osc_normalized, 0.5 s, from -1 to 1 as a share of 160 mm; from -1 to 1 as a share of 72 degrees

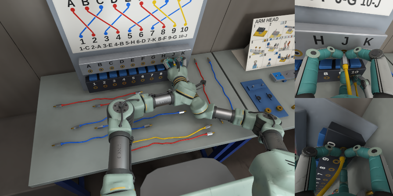R 698 -182 918, 99 12 -6, -8 10 -99, 9, tips 0 -15 132, 9 5 131, -11 6 132. L 701 -132 1044, 98 -13 -13, -3 -81 58, 9, tips 0 12 132, 10 -5 132, -11 -6 134. Base. Camera 74 168 1698, 55 -16 -82, -23 -97 3

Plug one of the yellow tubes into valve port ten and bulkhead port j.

[0.015, 0.001, -0.001, 0.000, 0.000, 0.000, 1.00, 0.000, -0.014, 0.008, 0.012, 0.007, 0.013, -0.007, 0.007, 0.006, 0.015, 0.004, 0.005, 0.000, 0.000, 0.000, 1.00, 0.000, 0.019, 0.006, 0.026, -0.011, 0.009, -0.032, -0.016, 0.009, 0.000, 0.000, 0.000]
